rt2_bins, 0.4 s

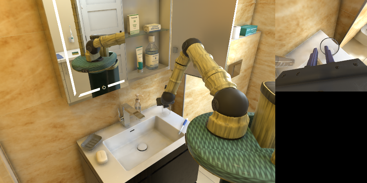R 310 -534 107, 16 -72 -68, -97 -25 4, 23. Camera 282 616 809, 16 -87 -46, -99 -15 -5

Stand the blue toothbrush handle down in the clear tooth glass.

0 126 138 137 128 128 128 201
